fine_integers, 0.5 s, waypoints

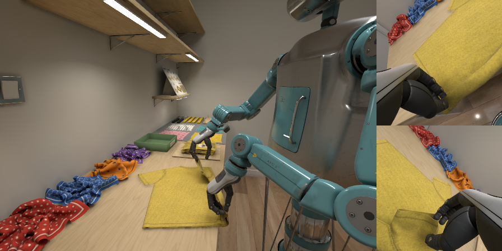R 397 -198 885, -8 -1 -100, 99 8 -8, 31, tips 15 24 124, 21 70 125, 4 70 125. L 325 91 830, -26 -2 -97, -96 -6 26, 0, tips 15 -42 123, 21 -55 125, 4 -55 124. Base. Camera 408 623 1220, 6 -97 -22, -100 -7 1
39727,-19841,88511,-20941,-22726,892,3124,1533,2404,12399,2085,7020,12546,426,7037,12516,32462,9131,83043,21414,-20104,-2623,0,1538,-4177,12303,2052,-5532,12507,381,-5459,12403,0,0,0

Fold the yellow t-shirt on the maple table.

45272,-19185,85058,-21507,-23592,-801,3129,1542,2400,12395,2078,6950,12474,429,7041,12513,33887,9312,81966,21394,-20122,-2635,0,1641,-4995,12014,2015,-4882,12279,391,-5319,12336,32,2,0
